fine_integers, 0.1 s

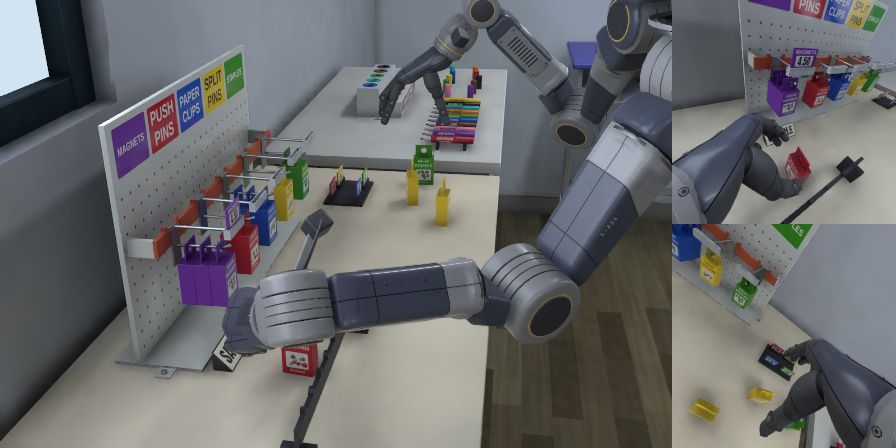R 462 -323 983, 0 0 -100, 100 0 0, 96, tips 15 -12 123, 21 106 124, 4 106 125, -13 107 122, -28 104 102. L 547 298 885, -16 -69 -71, -97 23 0, 59, tips 15 -10 125, 24 -83 125, 6 -84 126, -10 -41 66, -22 -39 59. Base. Camera 283 1089 1388, 22 -89 -40, -97 -22 -3
46156,-32313,98275,-22197,-22194,12,9600,1495,-1206,12306,2111,10565,12424,395,10632,12532,-1254,10668,12163,-2815,10435,10223,54669,29820,88461,15197,-19286,6299,5923,1530,-951,12451,2400,-8348,12546,624,-8401,12564,-954,-4070,6610,-2168,-3916,5934,0,0,0

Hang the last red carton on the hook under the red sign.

46161,-32316,98273,-22194,-22191,12,9600,1492,-1201,12307,2112,10562,12425,393,10631,12533,-1256,10666,12164,-2816,10434,10224,54316,28409,85494,15242,-19252,6190,5729,1534,-1155,12452,2398,-8156,12546,622,-8158,12565,-954,-4072,6623,-2154,-3916,5938,1,7,2
